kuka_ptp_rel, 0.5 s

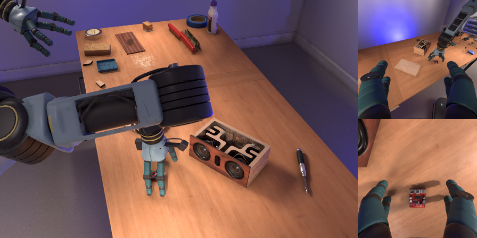R joints -56 122 22 122 -104 56 47, 377 -329 20, 4 -17 -98, -97 -24 0, 112, tips 19 -65 131, 19 64 132, -19 66 131, -19 -65 131. L joints 49 56 -38 122 -77 54 -113, 457 52 311, 24 -87 -42, -96 -27 1, 112, tips 19 66 131, 19 -66 131, -19 -66 131, -19 66 131. Torso joints 736. Camera -202 -676 779, 68 35 -64, 47 -88 2

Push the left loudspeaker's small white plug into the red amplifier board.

R: PTP_REL {A1 14.91, A2 -4.40, A3 -0.13, A4 4.64, A5 9.29, A6 10.50, A7 -6.37}
R: GRIP(79.4)
R: SET_thumb({thumb_x 0.0, thumb_y 20.8, thumb_z -0.3})
R: SET_index({index_x 0.0, index_y -19.1, index_z 0.5})
R: SET_middle({middle_x 0.0, middle_y -19.2, middle_z 0.5})
R: SET_ring({ring_x 0.0, ring_y 19.6, ring_z 0.5})
L: PTP_REL {A1 -0.03, A2 0.05, A3 0.03, A4 0.05, A5 0.02, A6 -0.02, A7 0.00}
